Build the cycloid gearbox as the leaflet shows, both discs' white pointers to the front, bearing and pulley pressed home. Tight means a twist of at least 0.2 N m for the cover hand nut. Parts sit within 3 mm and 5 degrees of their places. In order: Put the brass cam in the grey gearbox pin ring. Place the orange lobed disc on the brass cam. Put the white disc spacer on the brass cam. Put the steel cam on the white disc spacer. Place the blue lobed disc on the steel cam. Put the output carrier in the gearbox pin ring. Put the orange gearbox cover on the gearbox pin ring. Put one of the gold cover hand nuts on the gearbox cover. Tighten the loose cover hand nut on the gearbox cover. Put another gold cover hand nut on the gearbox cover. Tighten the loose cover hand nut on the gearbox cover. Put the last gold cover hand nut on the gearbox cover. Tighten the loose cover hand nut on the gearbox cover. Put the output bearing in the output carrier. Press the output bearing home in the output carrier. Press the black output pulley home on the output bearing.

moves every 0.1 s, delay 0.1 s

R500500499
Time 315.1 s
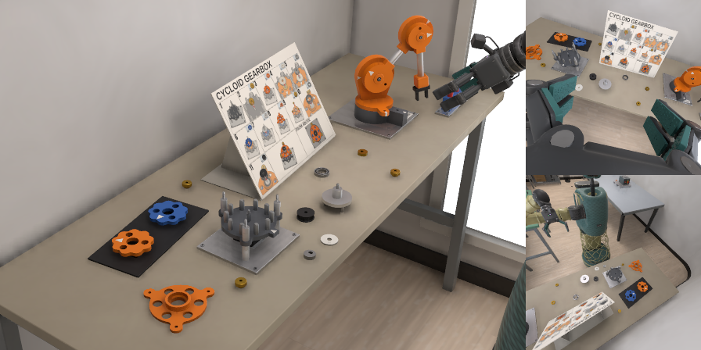C531 R604674621435566537553504585112e739701624

R500498499
R499492499e500493500
R499485499e500485500
R499480499e500480500
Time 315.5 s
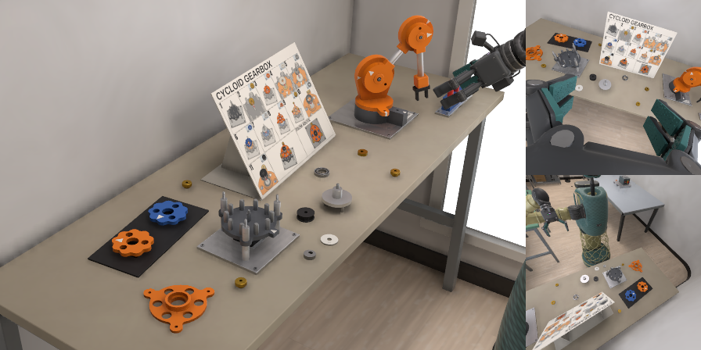C531 R604671621435566537553504585112e739699624

R500475499e498479501
R500473500e497478502
R499477500e498479501
R499480499e500480500
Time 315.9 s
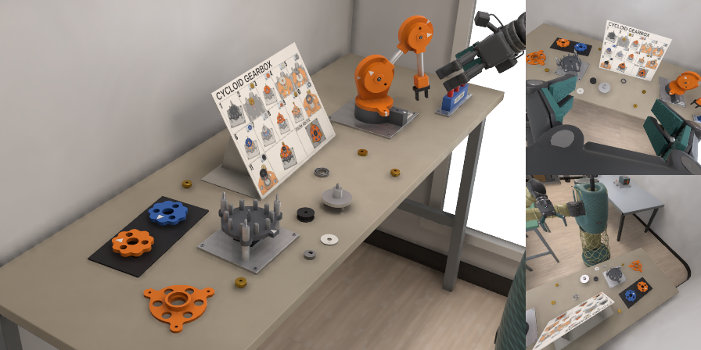C531 R604661621435566537553504585112e738690625

R500480499e500480500
R500480499e500480500
R500480499e501480500
R499480499e501480500
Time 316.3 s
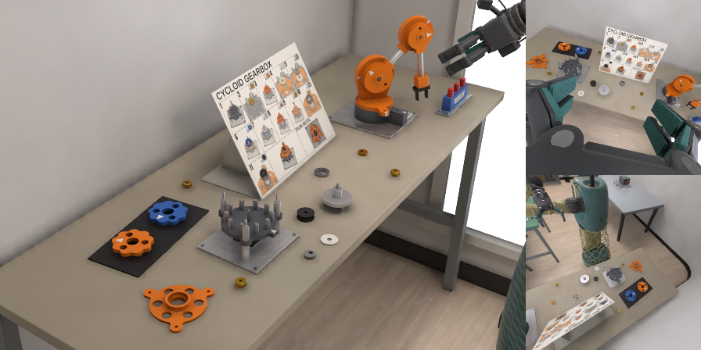C531 R604652621435566537553504585112e738681625

R499479499e500479500
R500479500e500479500
R500481500e501480499
R500486499e504481498
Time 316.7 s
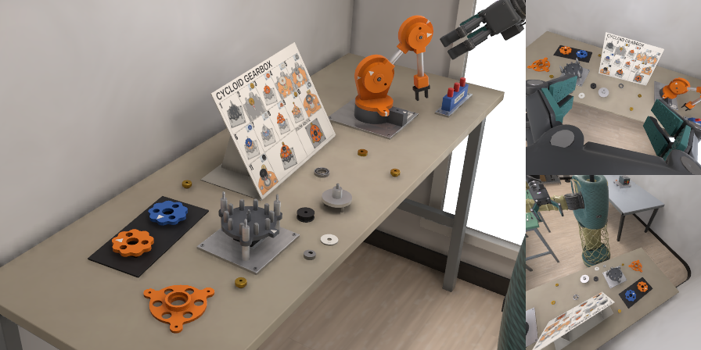C531 R604643621435566537553504585112e738672625

R499492499e504488498
hold
hold
hold
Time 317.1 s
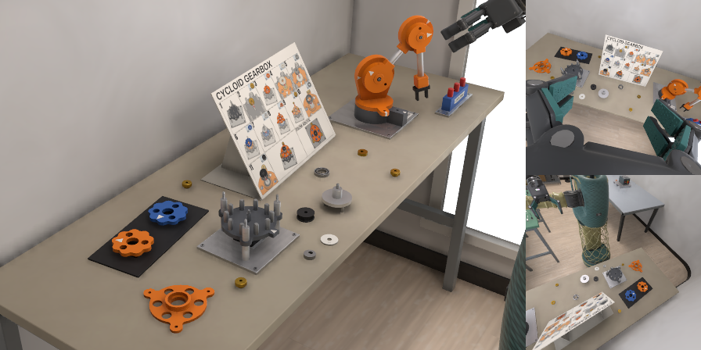C531 R604640621435566537553504585112e739667624

R500499499
hold
B505500500
B518500500
B533500500
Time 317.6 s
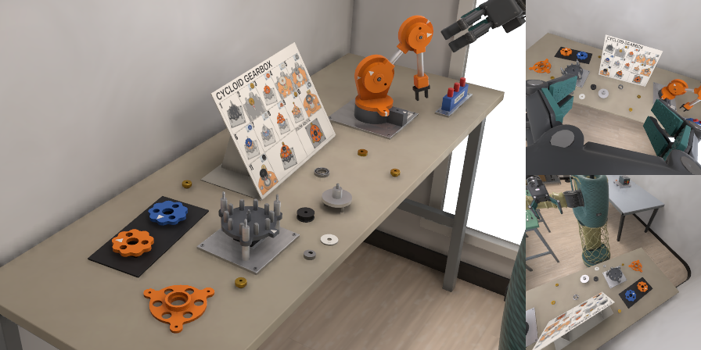C531 R604640621435566537553504585112e738667625

B540500499
B539500499
B529500500
B514500500
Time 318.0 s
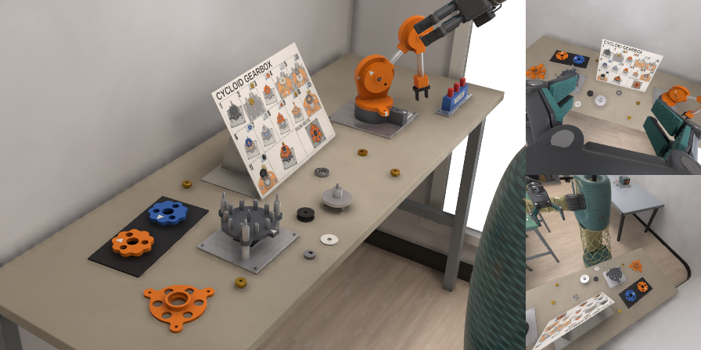C531 R590641631435567537553504585112e726667634

hold
hold
hold
hold
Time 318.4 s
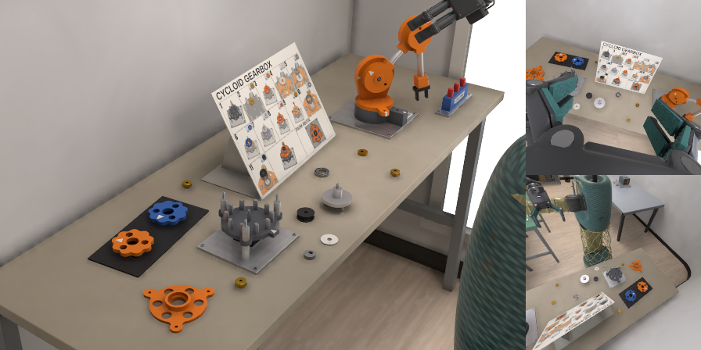C531 R588640632435566537553504585112e723667636

hold
hold
hold
hold
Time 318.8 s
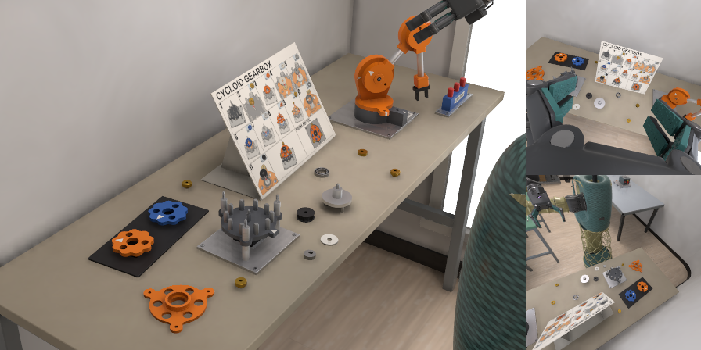C531 R588640632435566537553504585112e723667636

hold
R493503500500501500500
R484507500499502500500
R472514501498502500500
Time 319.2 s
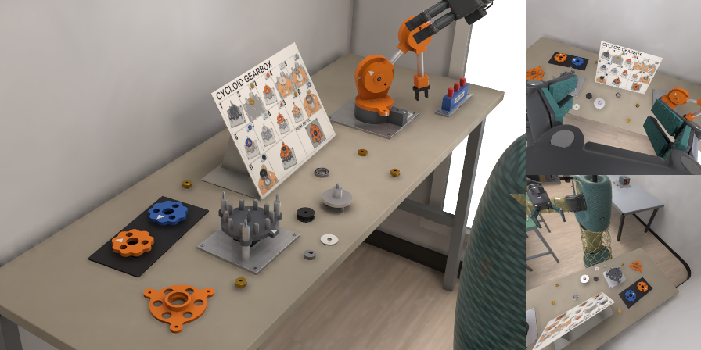C531 R587641633435566537553504585112e722667636

R461521502498503500500
R452526502498505500500
R446530500498505500500
R443533497499505500500
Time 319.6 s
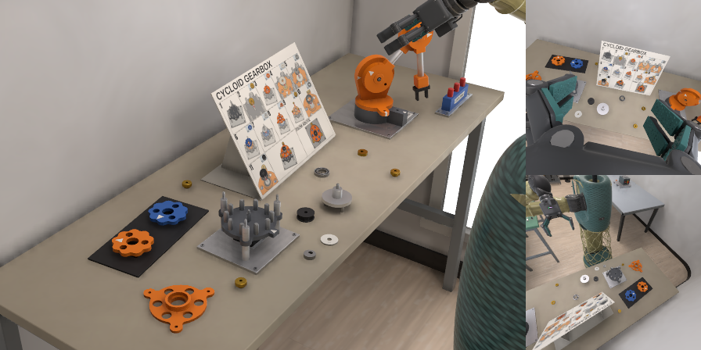C531 R571649634437568538558507582112e709665644

R444535494500505500500e442501522
R445537491501504501500e442505519
R447538489502504501500e442507516
R449540486502504501500e444510514
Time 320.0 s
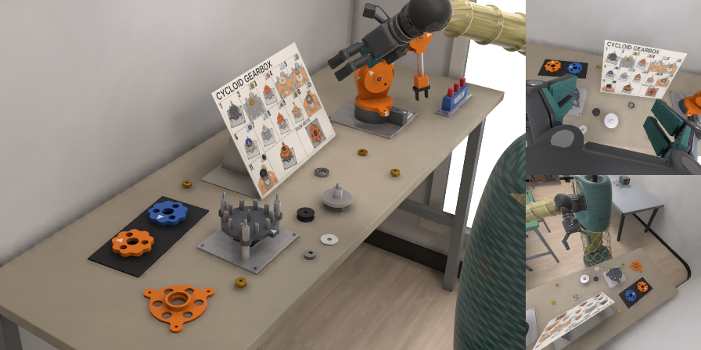C531 R547665631441569542563507577112e685665653

R451541483503503501500e444513511
R453543482504502502500
R456545481505501502500
R459547479505501502500
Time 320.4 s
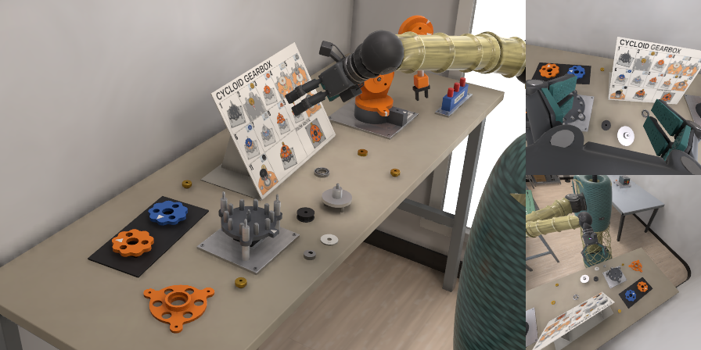C531 R526683625442566547567505574112e660670658

R462547478505500502500e453525500
R468544479506499503500
R475538483505498503500
R484527487504498502500
